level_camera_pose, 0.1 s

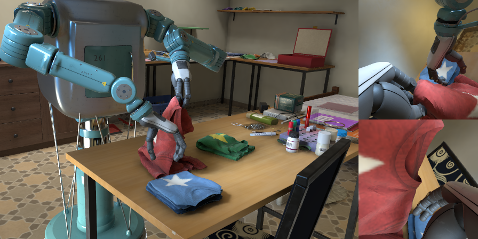R -25 372 904, 5 100 1, 100 -5 4, 50, tips 15 14 125, 21 79 126, 4 79 126. L 14 250 1038, 2 100 -9, -28 9 96, 0, tips 13 -46 122, 24 -52 124, 4 -56 125. Base. Camera 440, 1 28 96, 100 -4 0
R494593476505600501600495504050t500500500i500500500m500500500 L504563509502600491472509596000t500500500i500500500m500500500 B500500500

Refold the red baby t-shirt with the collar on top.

R495595477505600501600495506050m500499500 Lt506476488i495517491m501510495
